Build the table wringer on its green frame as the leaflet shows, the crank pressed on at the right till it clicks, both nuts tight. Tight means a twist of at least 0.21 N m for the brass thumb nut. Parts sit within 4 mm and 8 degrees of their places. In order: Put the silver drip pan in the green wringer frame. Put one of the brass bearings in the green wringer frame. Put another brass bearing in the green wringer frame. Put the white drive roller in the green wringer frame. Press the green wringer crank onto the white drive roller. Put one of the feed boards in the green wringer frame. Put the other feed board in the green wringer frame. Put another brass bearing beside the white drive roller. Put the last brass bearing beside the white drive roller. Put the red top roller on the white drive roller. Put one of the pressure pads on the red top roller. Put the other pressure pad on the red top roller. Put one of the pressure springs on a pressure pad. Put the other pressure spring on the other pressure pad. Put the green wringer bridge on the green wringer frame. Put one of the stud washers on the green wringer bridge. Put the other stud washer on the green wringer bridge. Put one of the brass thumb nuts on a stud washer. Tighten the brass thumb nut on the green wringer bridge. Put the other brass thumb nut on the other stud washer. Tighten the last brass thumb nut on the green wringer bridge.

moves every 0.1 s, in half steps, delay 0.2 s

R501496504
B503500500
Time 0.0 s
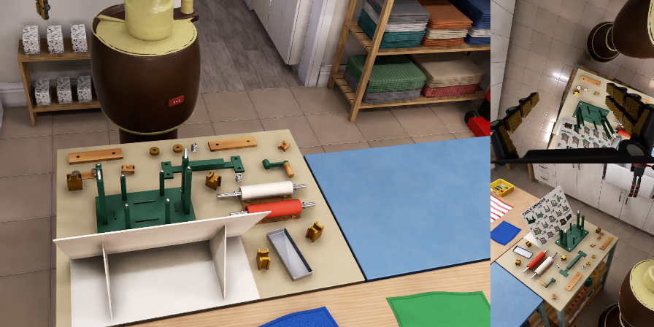C543 R375649515499600500577500563132e422557606

B512500500
B523500500
B531500499
B535500499
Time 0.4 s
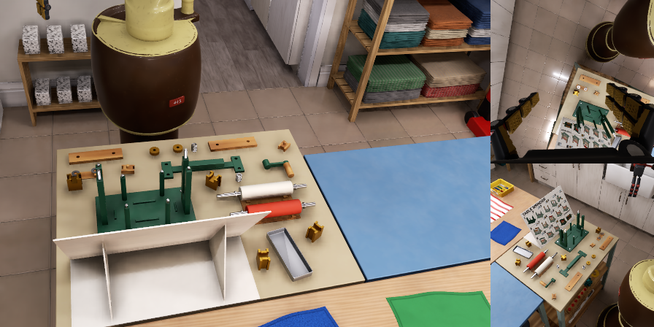C543 R377648513500600500577500563132e425557602

B534500499
B528500500
B518500500
hold
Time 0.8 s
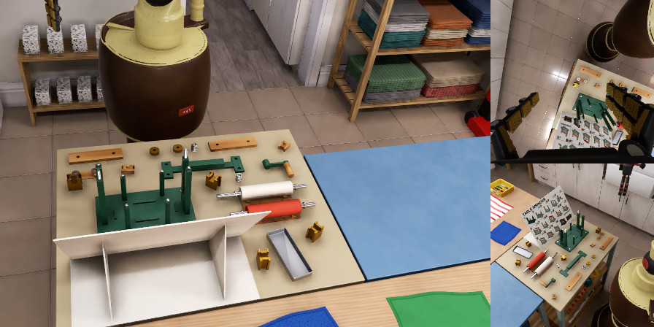C543 R387649501499600501578500563132e433557592

hold
hold
hold
R506500495
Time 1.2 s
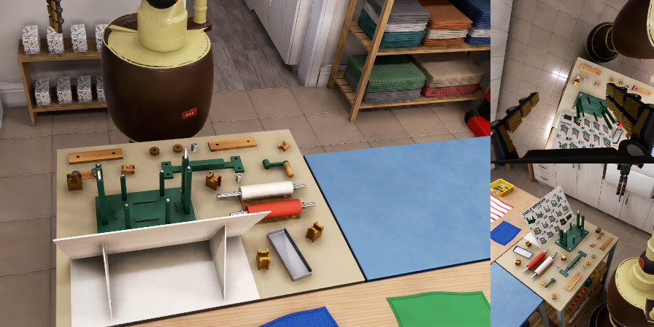C543 R386648501500600500578500563132e435557591

hold
hold
hold
hold
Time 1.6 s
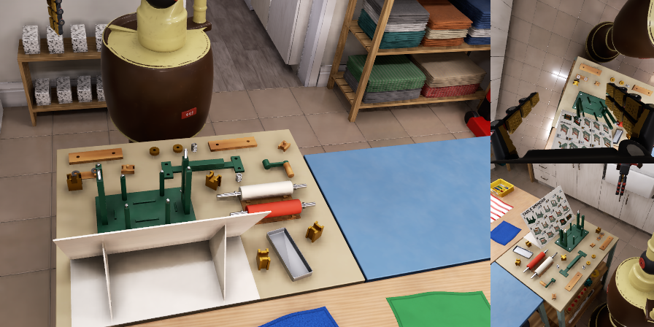C543 R387649500499600500578500563132e435557591

hold
R524504512500500500460
R552512519500502500460
R581520511500502500460
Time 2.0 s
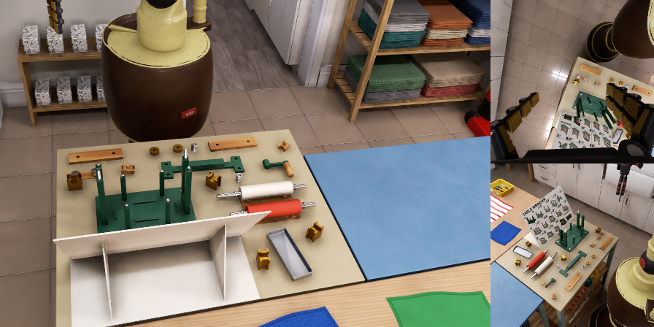C543 R388649501500600500578500563132e435557592

R600524497500502500500
R608530484500502500460
R606532478499504498460
R605532476499504498461
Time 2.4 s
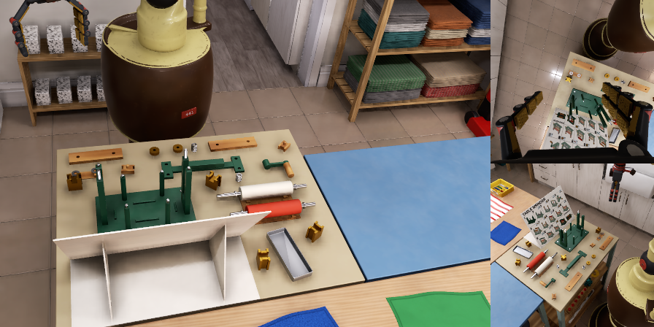C543 R408655500498600500579501562112e441556595

R605530476500504497500
R606530475500504497500
R607532472499504498500
R605534470499504498500
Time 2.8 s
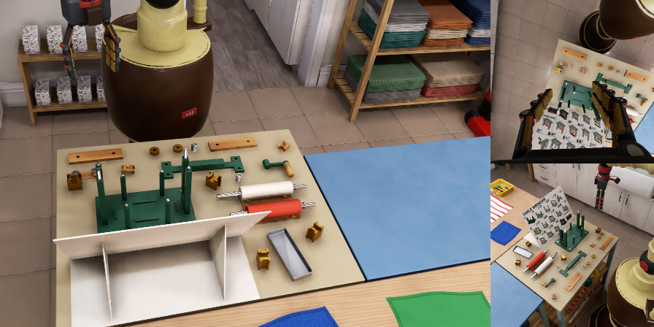C543 R429662494498600501581501559076e445557591

R604534469499504498500
R603532467498504497500
R603534467498504497500
R603534467499504498500
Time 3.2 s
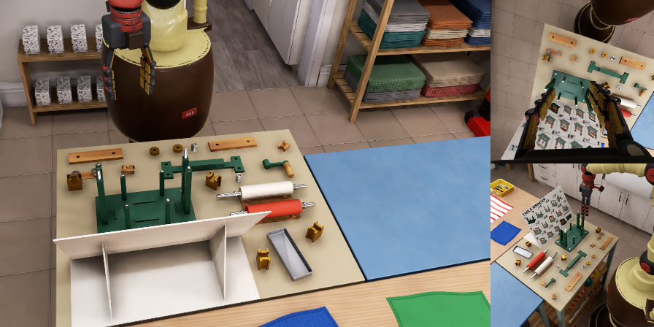C543 R451670487498600500582501557073e450559583

R603536467500504497500
R603536464499506498500
R602538466499506498500
R602540466499504498500
